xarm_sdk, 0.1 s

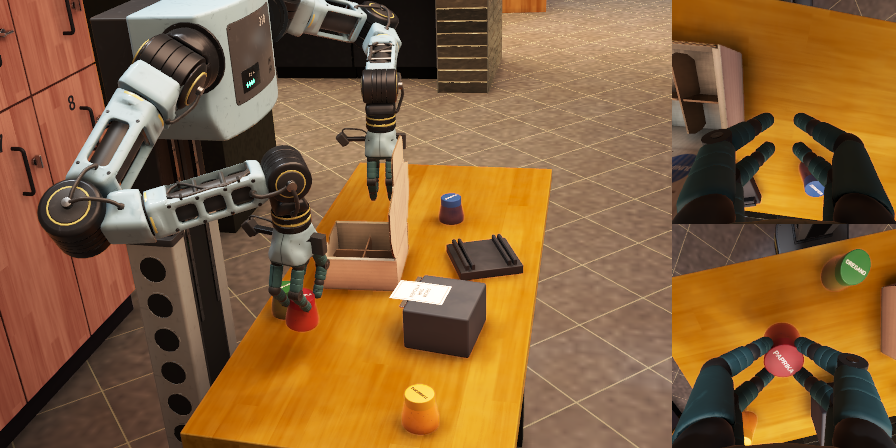R 279 -308 115, -2 9 -100, 19 98 9, 21, tips 19 -19 130, 19 18 130, -19 18 130, -19 -18 130. L 306 144 100, -2 -3 -100, -15 99 -3, 20, tips 19 18 131, 19 -18 131, -19 -18 131, -19 18 131. Base. Camera 698 -1372 791, -28 85 -44, 96 28 -8
right.set_servo_cartesian([279.1, -308.2, 115.4, 175.0, -2.3, 168.9])
right.set_gripper_position(158)
right.move_thumb(19.2, -18.6, 129.9)
right.move_index(18.6, 18.4, 130.1)
right.move_middle(-18.6, 17.8, 129.8)
right.move_ring(-18.6, -18.2, 130.1)
left.set_servo_cartesian([306.4, 144.3, 99.5, -178.4, -1.2, -171.3])
left.set_gripper_position(149)
left.move_thumb(18.6, 17.6, 131.0)
left.move_index(18.6, -18.2, 130.8)
left.move_middle(-18.6, -17.9, 131.4)
left.move_ring(-18.6, 17.7, 131.2)
base.move(0.0, 0.0, 0.0)

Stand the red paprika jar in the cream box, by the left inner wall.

right.set_servo_cartesian([284.5, -243.4, 128.0, 177.5, -2.9, 170.8])
right.set_gripper_position(46)
right.move_thumb(18.9, -6.0, 125.7)
right.move_index(18.6, -3.1, 121.2)
right.move_middle(-18.6, -1.5, 121.9)
right.move_ring(-18.6, 2.6, 121.2)
left.set_servo_cartesian([336.9, 181.5, 95.2, -180.5, -1.1, -172.8])
left.set_gripper_position(151)
left.move_thumb(18.6, 17.5, 131.0)
left.move_index(18.6, -19.3, 131.0)
left.move_middle(-18.6, -17.8, 131.5)
left.move_ring(-18.6, 17.6, 131.2)
base.move(0.0, -0.1, 0.0)
